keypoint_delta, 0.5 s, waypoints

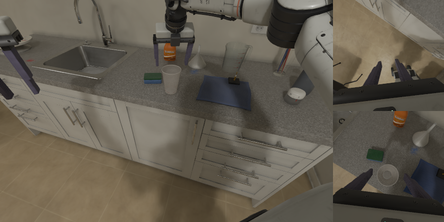R 23 283 619, -3 92 38, 100 0 8, 115. L -390 232 329, 0 100 0, 92 0 39, 50. Base. Head -23 43. Camera 1350, 0 68 73, 100 0 0

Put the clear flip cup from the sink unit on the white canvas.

R499559503501499501501499501 B500500500
